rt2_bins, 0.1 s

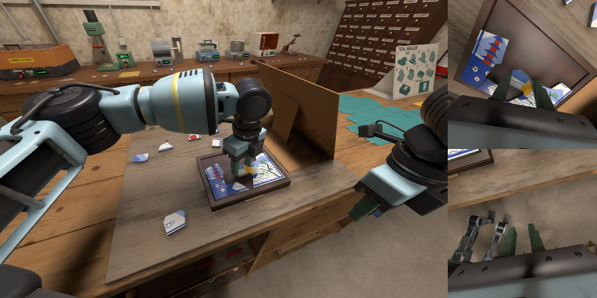R 414 -230 103, 0 0 -100, 50 -87 0, 25. L 534 14 54, 2 1 -100, 79 -62 1, 45. Base. Head 10 41. Camera 230 15 387, 74 13 -66, 17 -99 0

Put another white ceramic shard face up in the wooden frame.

0 128 128 128 128 128 128 196 128 128 127 128 128 128 115 128 128 128 128 128
